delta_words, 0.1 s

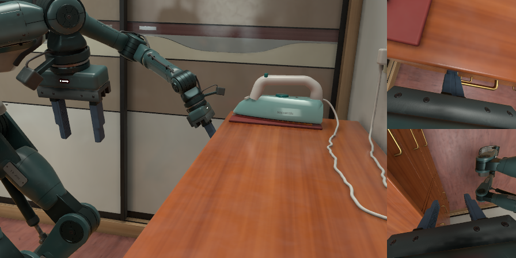R -190 181 678, 6 97 25, -97 0 23, 55. L 86 326 1172, 52 84 -12, -23 1 -97, 0. Base. Camera 993, 1 24 97, 100 -4 0

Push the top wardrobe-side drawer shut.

R right 0 L right 6 up 4 near 1 tipright 1 B500500500
